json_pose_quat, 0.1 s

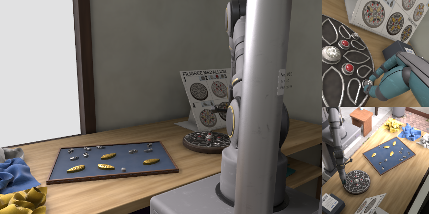R 409 -338 41, 1 -2 -100, 64 -77 2, 4, tips 13 26 104, 14 48 105, 5 37 60. Base. Camera -282 471 373, 80 -56 -21, -57 -82 0
{"arm": {"position": [0.409, -0.338, 0.041], "rotation": [0.010, 0.939, 0.342, 0.004], "gripper": 0.004, "thumb": [0.013, 0.026, 0.104], "index": [0.014, 0.048, 0.105], "middle": [0.005, 0.037, 0.060]}, "base": [0.000, 0.000, 0.000]}

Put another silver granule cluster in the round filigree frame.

{"arm": {"position": [0.409, -0.338, 0.037], "rotation": [0.010, 0.940, 0.342, 0.005], "gripper": 0.000, "thumb": [0.014, 0.029, 0.104], "index": [0.013, 0.046, 0.104]}}
